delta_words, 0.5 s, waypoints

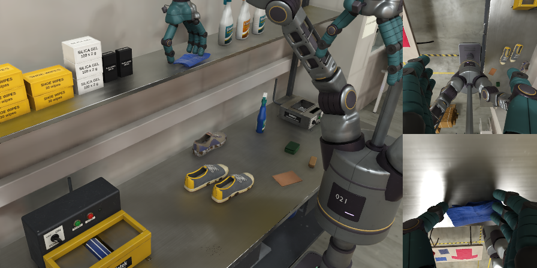R -52 642 1726, 6 100 -1, 69 -3 72, 121, tips 0 -74 232, 37 72 235, 0 75 235, -37 74 235. L 478 415 1113, 0 100 0, -73 0 68, 202, tips 0 120 232, 37 -117 234, 0 -117 234, -37 -117 234. Camera 1373, 2 53 85, 100 -5 0

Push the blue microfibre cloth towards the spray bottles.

R left 1 up 7 near 1 tipaway 0 open 3t500497500i500503500m500499501r500502500 L left 1 away 1
